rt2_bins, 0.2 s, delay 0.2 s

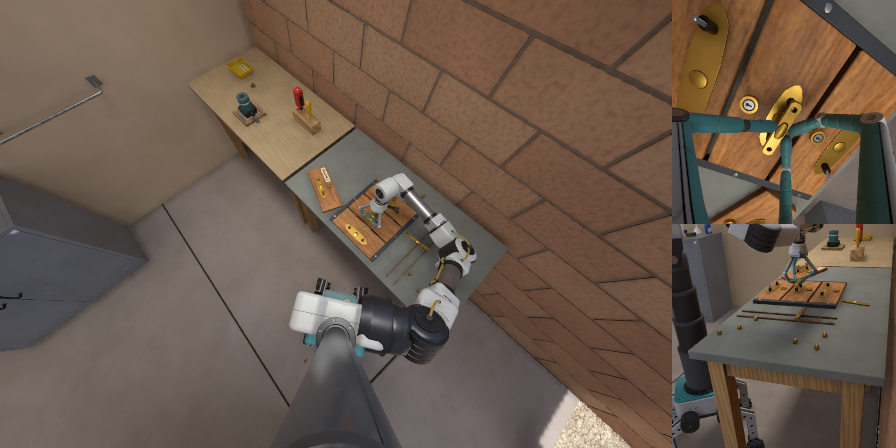R 512 -81 30, -5 5 -100, -81 58 7, 14, tips 0 -17 166, 8 8 165, -8 8 165. Base. Camera 34 5 1124, 35 8 -93, 21 -98 0

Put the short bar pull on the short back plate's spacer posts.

0 128 129 125 128 128 128 255 128 128 128 128 128 128 128 128 128 128 128 128
